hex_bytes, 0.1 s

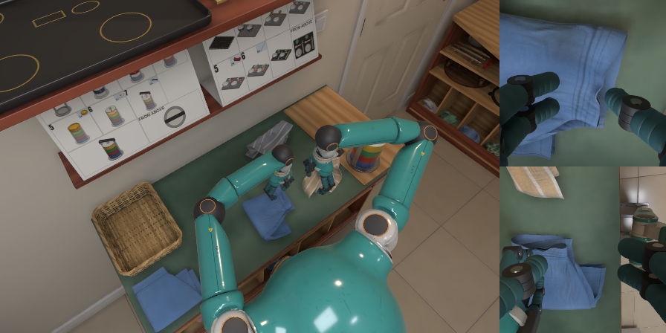R 200 944 573, 0 100 1, 54 0 -84, 55, tips 0 -37 145, 12 35 146, -12 36 146. L 82 1076 611, 0 100 1, 84 0 55, 35, tips 0 26 145, 12 -26 146, -12 -26 146. Base. Camera 1148, -2 83 56, 100 3 0

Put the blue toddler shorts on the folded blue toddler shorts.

8008008008008008008F98008008008008008008008008007F17687A680080080080A800800800800800800800800800800800800
